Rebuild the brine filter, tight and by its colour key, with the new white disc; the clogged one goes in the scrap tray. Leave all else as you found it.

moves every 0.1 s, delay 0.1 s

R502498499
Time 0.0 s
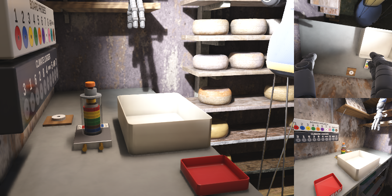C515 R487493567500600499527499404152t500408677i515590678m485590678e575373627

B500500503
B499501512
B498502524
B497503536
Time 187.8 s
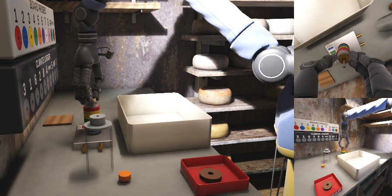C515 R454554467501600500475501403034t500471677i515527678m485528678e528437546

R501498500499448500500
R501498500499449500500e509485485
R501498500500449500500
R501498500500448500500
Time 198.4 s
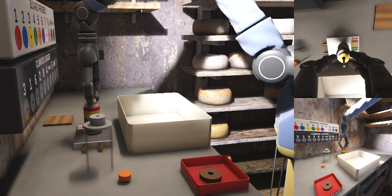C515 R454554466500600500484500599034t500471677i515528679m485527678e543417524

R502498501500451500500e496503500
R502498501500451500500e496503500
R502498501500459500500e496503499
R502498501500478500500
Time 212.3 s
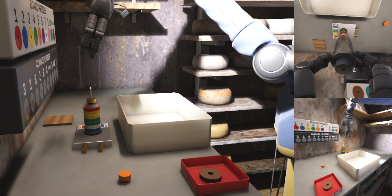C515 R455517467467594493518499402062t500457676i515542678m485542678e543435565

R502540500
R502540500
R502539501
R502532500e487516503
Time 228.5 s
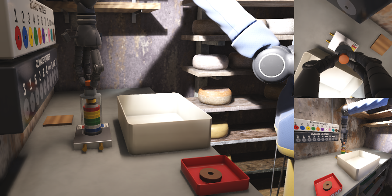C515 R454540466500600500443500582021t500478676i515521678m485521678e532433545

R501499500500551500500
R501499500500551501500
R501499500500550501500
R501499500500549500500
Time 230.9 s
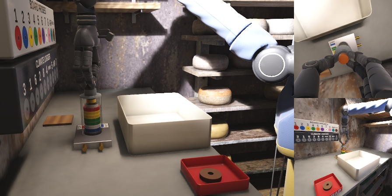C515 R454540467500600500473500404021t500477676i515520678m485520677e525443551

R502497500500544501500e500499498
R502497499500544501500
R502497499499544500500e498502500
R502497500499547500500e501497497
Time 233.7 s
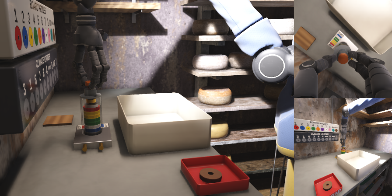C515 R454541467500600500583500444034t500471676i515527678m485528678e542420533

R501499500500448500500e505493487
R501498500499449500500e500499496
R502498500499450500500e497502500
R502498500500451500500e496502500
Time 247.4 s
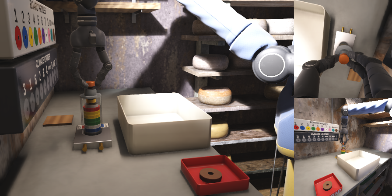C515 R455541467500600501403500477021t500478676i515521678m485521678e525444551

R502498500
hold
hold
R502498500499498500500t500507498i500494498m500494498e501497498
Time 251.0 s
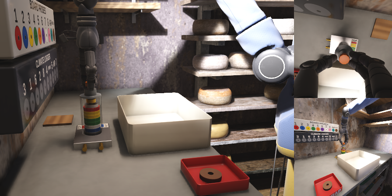C515 R454541466500600500463500593033t500471676i515527678m485527678e546416528

R502498501500467500500
R502498500500486500500
hold
hold
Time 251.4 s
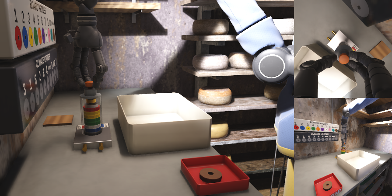C515 R455541466500600500424500565033t500471676i515527678m485527678e546415527

R501498501500502500500t500502500i500497500m500497500e491508505
R501498501500503500500t500504500i500495500m500494500e489511509
R501498501500503500500t500504500i500495500e488511510
R502498500500504500500t500504500i500494500m500494500e489510508
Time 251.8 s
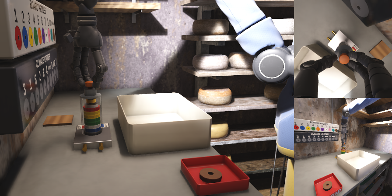C515 R454541466500600500426500567030t500473676i515525678m485525678e545417530

R502498499500507500500t500504500i500494500m500494500e488511508
R502498500500510500500t500504500i500499499m500499499e488512508
R502498500500515500500t500501500i500498499m500497499
R502499500500522500500t500505498i500495498m500493497
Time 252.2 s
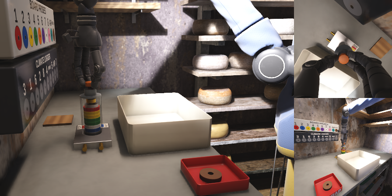C515 R454541466500600500432500574023t500476677i515522679m485522679e542420534

R501499500500535500500t500507497i500492498m500491497
R501498500500547500500t500508497i500491497m500490497
R501498500500552500500t500509497i500491497m500490497
R501498500500553500500t500510496i500491497m500490497
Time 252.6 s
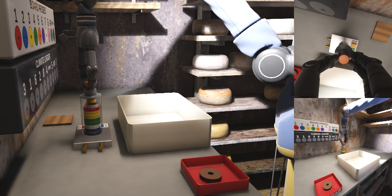C515 R454541466500600500474500597021t500477676i515521678m485521678e538425539

R502498500500552500500
R502498500500551500500t500511496
R502498500501551500500
R502498500501551500500
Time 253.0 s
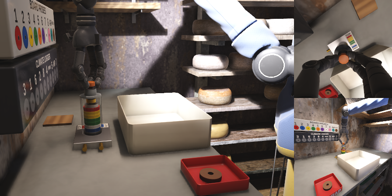C515 R454541466500600499548501588021t500477676i515520678m485520678e533432545

R502498500500550500500
R502498501500550501500
R502498501500551500500
R502498501500551500500
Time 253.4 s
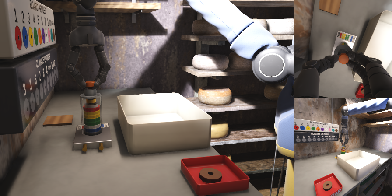C515 R454541466500600500595500532021t500477676i515520678m485520678e528438549

R502498500500550500500
R503498500500548500500
R502498500500546500500e497502498
R502498501500545500500e500497496
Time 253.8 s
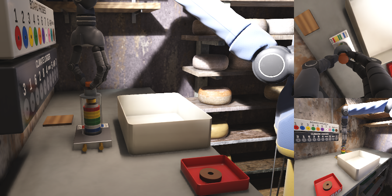C515 R454541467500600499592500461021t500477676i515520678m485520678e524444552

R503498500501544500500
R503499501500544500500e495506501
R503499501500545500500
R503498501500545501500e501496497
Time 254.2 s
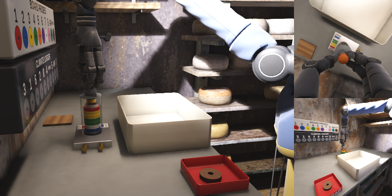C515 R454541467500600500550500413020t500477676i515520678m485520678e525444552

R503499500500546500500e502495496
R503498500500548500500
R503499500500549500500e495507501
R503499500500547500500e500499498
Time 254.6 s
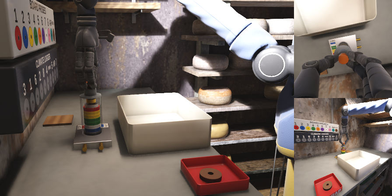C515 R454541467500600500484500401020t500477676i515520678m485520678e525443551

R503498500500545501500
R503498500500545501500e495507502
R503499500499544500500e500499498
R503499499500545500500
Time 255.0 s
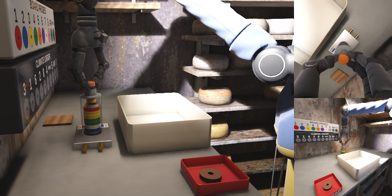C515 R454541467500600501426500433020t500477676i515520678m485520678e525444552

R503498499500548500500e493508500
R502499499500545500500
R502499500500528500500
hold
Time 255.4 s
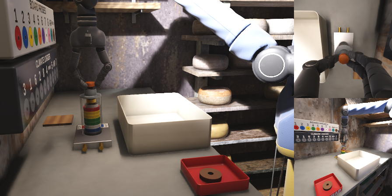C515 R454541467500600500400500493020t500478676i515521678m485521678e524445552

hold
Rt500510496m500491497
R502499500500498500500t500505499i500496499m500496499e501497498
R502499500500495500500t500499500i500501500m500501500e504492496
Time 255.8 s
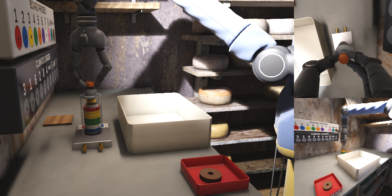C515 R454541467500600501400500502020t500478676i515521678m485521678e523445552

R502498500500489500500t500498500i500502500m500502500e507488493
R502499500500481500500t500497500i500502500m500503500
R501499501499468500500t500496500i500503500m500504500e501498498
R501499501499457500500t500496500i500505500m500505500
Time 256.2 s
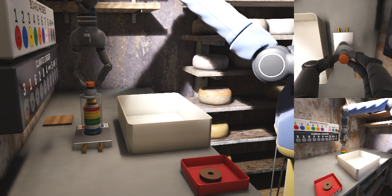C515 R455541466500600501401500487025t500476676i515523678m485524679e527441550

R501498501500451500500i500504500
R501497501500450500500m500502499
R501498501500450500500e508487489
R501498501500450500500
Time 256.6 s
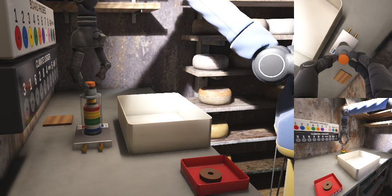C515 R454541467500600500431500428033t500472676i515527678m485528678e529437548

R501498501500450500500t500499500
R501498500500449500500
R501499500500448500500e508485486
R501498500500448500500
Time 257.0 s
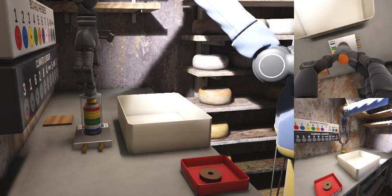C515 R454541467500600500498500400034t500471676i515528678m485528678e534431544

R501497500500448500500
R501498500500448500500
R500498500500447500500e510487483
R501499500500447500500
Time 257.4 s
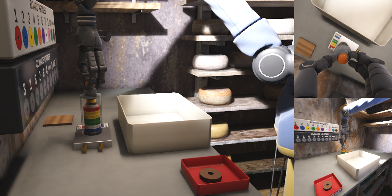C515 R454541467500600500567500426034t500471676i515528678m485528678e539423537

R501498500499448500500e511487482
R501498500499449500500
R502498500500450500500e505492486
R502498499500451500500e500498494
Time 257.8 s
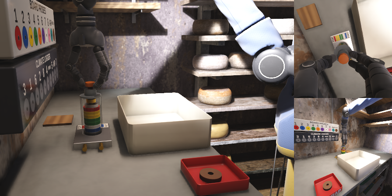C515 R454541466500600500600500494034t500471676i515528678m485528678e545417529

R501498500500450500500e497502499
R501498500500450500500e496503500
R502498500500450500500e496503500
R503498499500450500500e496502500
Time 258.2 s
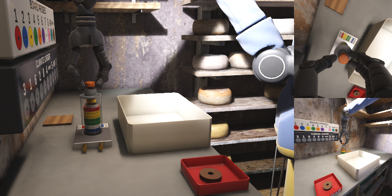C515 R454541466500600500578500562034t500471676i515528678m485528678e546416527

R503498500500450500500e496502500
R502498500500450500500e496502500
R502499500500450500500e496503500
R502499500500450500500e496503500
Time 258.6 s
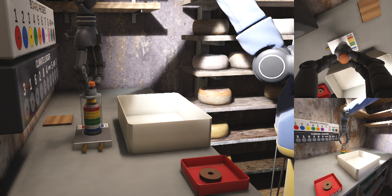C515 R454541466500600500517500599034t500471676i515528678m485528678e546416528

R502498501500450500500e496503500
R502498501500451499500e496503500
R502498501500451499500e495503499
R502498501500452500500e496502499
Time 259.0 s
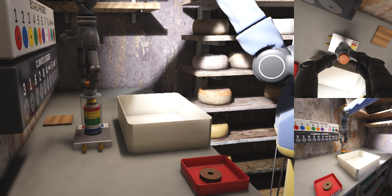C515 R454541466500600500447500585034t500471676i515528678m485528678e546416528

R502498500500463500500e496502500
R502498500500481500500
hold
hold
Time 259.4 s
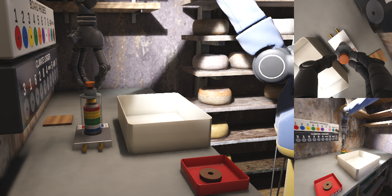C515 R455541466500600500412500547034t500471676i515528678m485528678e546416528

R502498501500501500500t500503500i500495499m500497500e493506504
R502498501500502500500t500504500m500496500e491508508
R502498501500504500500t500504500i500495500e489510509
R502499500500505500500t500504500i500496500m500496500e489510509
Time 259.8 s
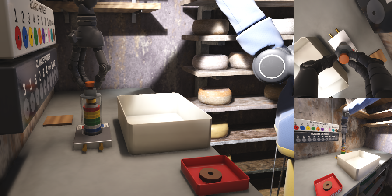C515 R455541466500600500412500548030t500473676i515525678m485526678e545417530

R502499499500507500500t500504500i500496500m500496500e488511509
R502498500500509500500t500504500i500501500m500496500e488511509
R502498500500515500500t500499500i500499500m500501500
R501498500500522500500t500506497i500494498m500495498
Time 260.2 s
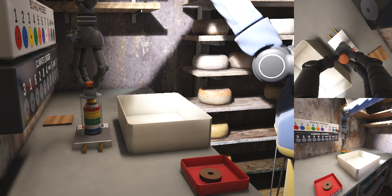C515 R455541466501600500418501557023t500477677i515522678m485523678e542420534

R501499500500535500500t500513495i500488496m500490497
R501499500500546500500t500514495i500488496m500489496
R501498500500551500500t500515495i500488496m500489497
R501498500501552500500t500517493i500486495m500487496
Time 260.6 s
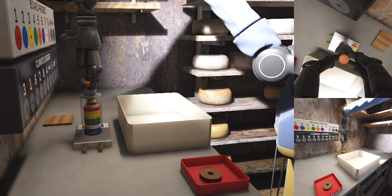C515 R454541466501600499453501588021t500478676i515521678m485521677e538425539

R501498501501552501500m500488496
R502498501500552501500t500518493i500485495m500487496
R502498501500552500500
R502498501500552500500
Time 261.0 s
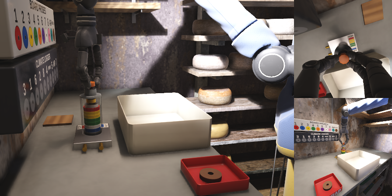C515 R454541466500600500527500596020t500478676i515521678m485521677e533432545

R502498501500552500500
R502498501500552500500
R502498501500551500500
R503498501501550500500
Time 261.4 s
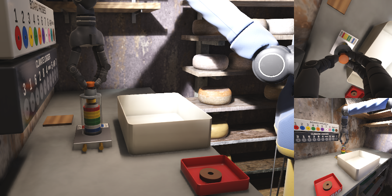C515 R454541466500600499586500551020t500478676i515520678m485520677e528438549

R503498501501549500500
R503498501500548500500
R503498501500547500500e498502499
R503498501500547500500
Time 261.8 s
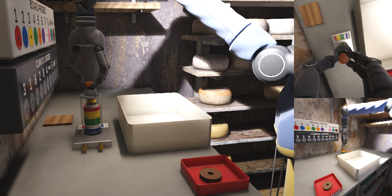C515 R453541467500600500598500482020t500478676i515520678m485520677e524444552

R504498501500548500500e495506500
R503498501500548500500e496505501
R503498501500546500500e498501498
R503498501500544500500e502494495
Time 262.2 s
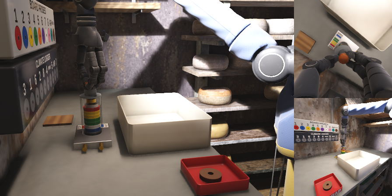C515 R454541467500600500564500423020t500478676i515520678m485520678e524444552

R504498501500546500500
R504498500500548500500e494507501
R503498500500547500500e499501498
R503498500500545500500e501496496
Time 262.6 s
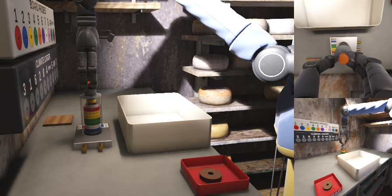C515 R454541467500600500502500400020t500478676i515520678m485520678e525444552

R503498500500544501500
R503498500500544500500e493509502
R503498500500544500500e500499496
R503498499500546500500e500497496
